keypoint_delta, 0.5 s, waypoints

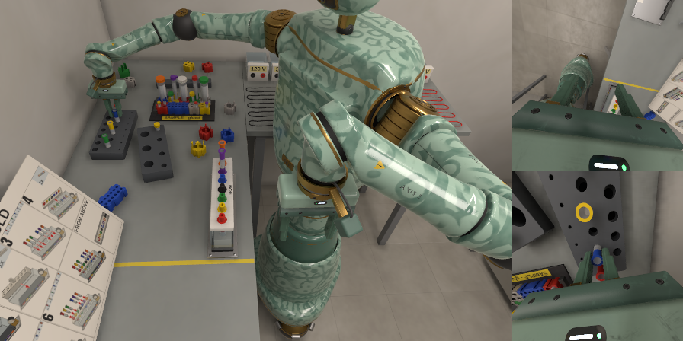R -458 741 980, 1 100 0, -100 1 -6, 18. L 110 477 326, 1 100 0, -100 1 -7, 68. Base. Camera 805, 4 72 70, 100 -5 0

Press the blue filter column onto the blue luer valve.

R500463500482501499518500501 L500500500 B500500500
